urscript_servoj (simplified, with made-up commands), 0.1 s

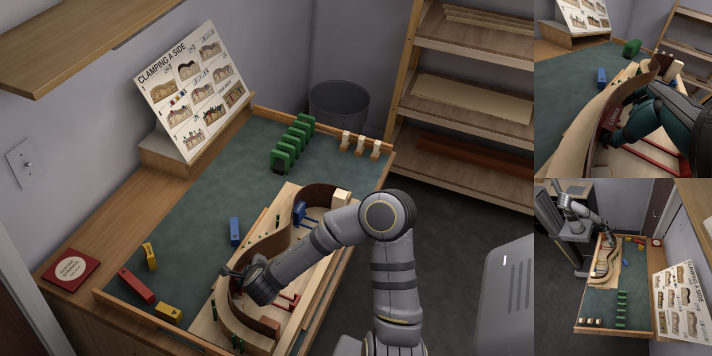R joints 70 40 64 133 -112 63 172, 450 -155 81, 49 -2 -87, -1 -100 1, 41, tips 13 3 105, 12 76 106, 5 36 62. Torso joints 590. Base. Camera 90 465 1105, 31 -65 -69, -90 -44 1
servoj([1.2171, 0.7024, 1.1137, 2.3226, -1.9593, 1.0941, 3.0034])
rq_move(126)
set_thumb([0.013, 0.003, 0.105])
set_index([0.012, 0.076, 0.106])
set_middle([0.005, 0.036, 0.062])
set_torso([0.590])
set_base([0.000, 0.000, 0.0000])

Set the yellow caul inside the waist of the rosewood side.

servoj([1.2084, 0.6894, 1.1045, 2.3218, -1.9502, 1.0831, 3.0055])
rq_move(124)
set_thumb([0.013, 0.002, 0.105])
